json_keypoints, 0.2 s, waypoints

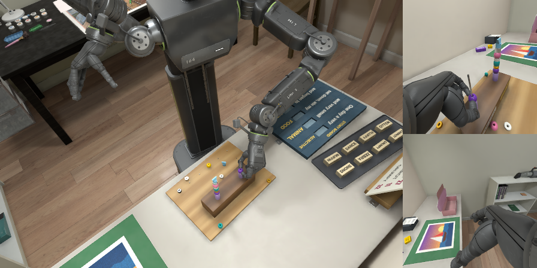R 333 -384 471, 64 -8 -77, -22 -97 -8, 81, tips 13 -10 103, 18 89 104, 3 90 105, -11 90 102, -24 88 86. L 511 -81 91, -12 -51 -85, -97 22 0, 5, tips 15 -25 91, 15 -50 92, 5 -37 56, -8 -35 49, -18 -34 45. Base. Camera 942 -312 906, -61 17 -77, 42 90 -13
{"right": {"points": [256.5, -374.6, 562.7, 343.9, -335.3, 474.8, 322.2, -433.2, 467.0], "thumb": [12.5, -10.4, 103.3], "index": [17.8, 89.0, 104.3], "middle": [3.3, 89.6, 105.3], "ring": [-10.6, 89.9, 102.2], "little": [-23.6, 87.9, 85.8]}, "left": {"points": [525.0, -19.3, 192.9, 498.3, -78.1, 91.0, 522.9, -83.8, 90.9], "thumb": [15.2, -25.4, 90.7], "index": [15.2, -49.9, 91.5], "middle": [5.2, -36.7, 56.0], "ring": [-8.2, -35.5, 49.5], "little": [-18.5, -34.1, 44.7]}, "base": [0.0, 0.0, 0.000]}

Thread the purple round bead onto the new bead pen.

{"right": {"points": [256.5, -374.7, 562.7, 344.0, -335.5, 474.7, 322.3, -433.4, 467.0]}, "left": {"points": [526.5, -12.5, 194.7, 499.0, -71.2, 92.8, 525.0, -77.2, 92.7], "thumb": [15.2, -23.9, 90.7], "index": [15.3, -50.9, 91.5], "middle": [5.2, -36.7, 56.1], "little": [-18.3, -34.0, 44.7]}}
